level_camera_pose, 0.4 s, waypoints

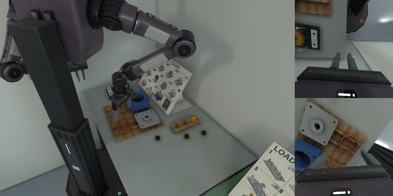R -150 718 809, 0 100 0, -50 0 -87, 110. L -447 668 1084, 0 100 0, -91 0 -40, 23. Base. Camera 1590, -1 61 79, 100 2 0
R462679452500600500450500413110 L388667521500600500409500460023 B500500500

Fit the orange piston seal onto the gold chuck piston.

R460690446500600500449500414110
